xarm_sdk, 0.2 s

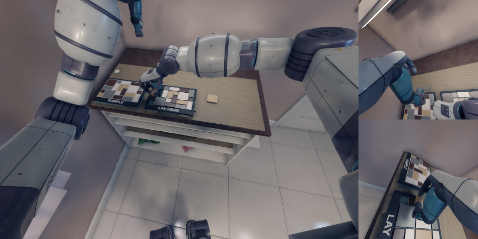R 752 46 59, 1 -1 -100, 57 82 0, 10, tips 24 36 133, 26 77 135, 9 55 79. L 837 48 336, 0 0 -100, -100 0 0, 33, tips 23 -22 138, 24 -95 140, 9 -54 93. Base. Camera 200 -11 614, 54 -9 -84, -16 -99 0
right.set_servo_cartesian([751.6, 45.6, 59.1, -179.8, 0.5, 145.0])
right.set_gripper_position(72)
right.move_thumb(24.4, 35.7, 133.1)
right.move_index(26.2, 77.3, 135.4)
right.move_middle(8.5, 55.1, 78.6)
left.set_servo_cartesian([837.3, 47.9, 336.3, 180.0, -0.1, -90.0])
left.set_gripper_position(233)
left.move_thumb(23.3, -21.5, 138.4)
left.move_index(23.9, -94.7, 139.7)
left.move_middle(8.6, -54.3, 92.9)
base.move(0.0, 0.0, 0.0)

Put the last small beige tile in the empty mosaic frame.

right.set_servo_cartesian([719.6, 60.6, 51.7, -179.6, -0.1, 155.3])
right.set_gripper_position(0)
right.move_thumb(24.9, 42.3, 130.3)
right.move_index(27.3, 70.4, 132.5)
right.move_middle(8.6, 55.2, 78.5)
left.set_servo_cartesian([837.4, 48.0, 336.0, 180.0, -0.1, -90.0])
left.set_gripper_position(234)
left.move_thumb(23.1, -21.6, 138.2)
left.move_index(24.0, -94.3, 139.7)
left.move_middle(8.6, -54.3, 93.0)
